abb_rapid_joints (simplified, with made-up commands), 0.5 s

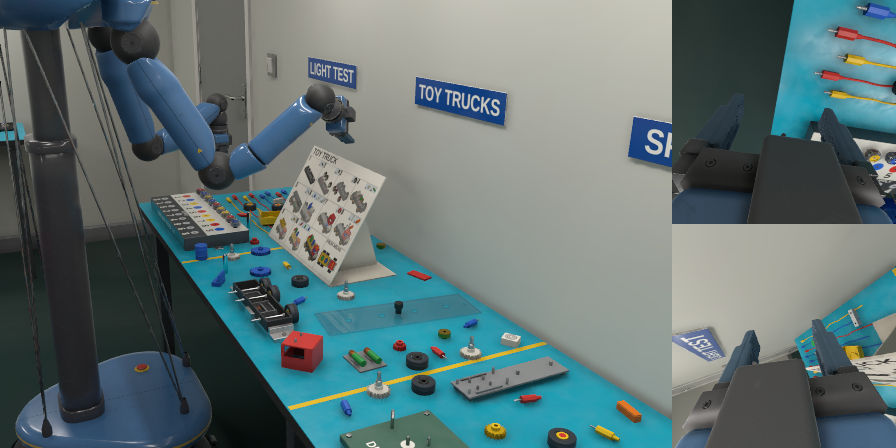R joints 18 23 108 50 -88 39, 648 -223 334, 66 59 -47, -22 -44 -87, 67. L joints 27 11 104 0 -115 -27, 448 400 105, 0 0 -100, 0 -100 0, 94. Torso joints 671. Base. Camera -218 -1925 668, 42 86 -31, 90 -43 1
T_ROB_R: MoveAbsJ [18.2,23.5,107.7,49.9,-88.3,39.2], v10, fine, tool0;
T_ROB_R: g_MoveTo 66.8;
T_ROB_L: MoveAbsJ [26.6,11.4,103.8,0.0,-115.1,-26.6], v10, fine, tool0;
T_ROB_L: g_MoveTo 94.0;
Set_torso [670.9];
Set_base [0.0,0.0,0.0];

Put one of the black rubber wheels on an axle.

T_ROB_R: MoveAbsJ [5.2,24.9,103.4,51.6,-87.1,56.6], v300, fine, tool0;
